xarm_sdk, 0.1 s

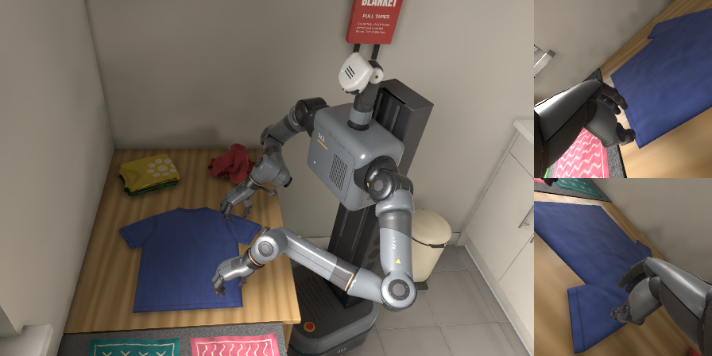R 396 -128 68, -1 0 -100, 99 -15 -1, 41, tips 17 18 124, 26 76 125, 6 75 125, -15 76 121. L 538 144 89, -1 1 -100, -93 36 1, 41, tips 17 -18 123, 26 -75 124, 6 -76 124, -15 -76 121. Base. Camera 861 822 1156, -39 -65 -65, -88 46 8
right.set_servo_cartesian([395.9, -128.5, 68.4, -179.7, 0.3, 81.4])
right.set_gripper_position(365)
right.move_thumb(17.1, 17.9, 123.7)
right.move_index(26.2, 75.8, 124.9)
right.move_middle(5.6, 75.4, 124.7)
right.move_ring(-15.2, 76.1, 121.2)
left.set_servo_cartesian([537.8, 143.6, 88.9, 179.4, 0.1, -111.2])
left.set_gripper_position(362)
left.move_thumb(17.2, -18.0, 123.5)
left.move_index(26.1, -75.3, 124.4)
left.move_middle(5.6, -75.6, 124.4)
left.move_ring(-15.2, -76.0, 121.1)
base.move(0.0, 0.0, 0.0)

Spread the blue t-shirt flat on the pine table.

right.set_servo_cartesian([370.7, -118.0, 57.4, -179.7, 0.2, 80.9])
right.set_gripper_position(367)
right.move_thumb(17.1, 18.0, 123.7)
right.move_index(26.5, 75.6, 124.9)
right.move_ring(-15.5, 75.9, 121.2)
left.set_servo_cartesian([534.4, 146.5, 68.4, 179.4, 0.1, -111.1])
left.set_gripper_position(367)
left.move_thumb(17.1, -18.1, 123.5)
left.move_index(25.9, -75.4, 124.3)
left.move_middle(5.6, -76.1, 124.7)
left.move_ring(-15.5, -75.6, 121.1)
